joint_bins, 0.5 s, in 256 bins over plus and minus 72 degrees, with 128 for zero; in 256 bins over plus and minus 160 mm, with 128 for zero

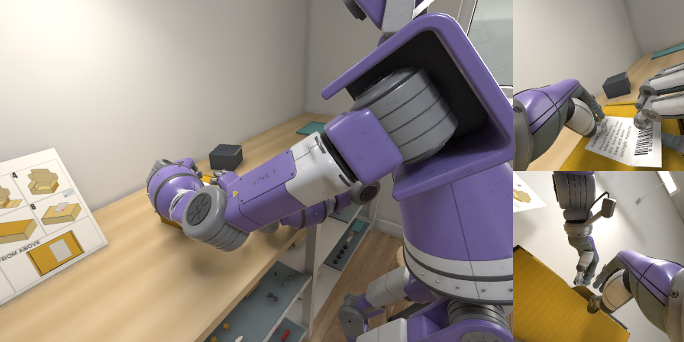R joints 34 0 -51 84 -92 -70 86, 532 -10 87, 81 -35 -46, 47 -6 88, 14, tips 16 32 123, 21 61 125, 4 61 125, -13 61 122. L joints 74 19 -52 60 99 -41 -48, 626 -23 84, 9 -48 -87, -54 71 -44, 6, tips 15 -37 125, 21 -58 125, 4 -58 125, -13 -59 121. Torso joints 450. Base. Camera 55 566 516, 44 -77 -45, -88 -48 -4

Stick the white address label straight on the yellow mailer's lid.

125 129 127 132 127 127 127 54 127 127 128 128 128 128 128 128 128 128 128 128 128 128 128 128 128 128 128 49 128 129 128 128 128 128 128 128 128 128 128 128 128 128 128 128
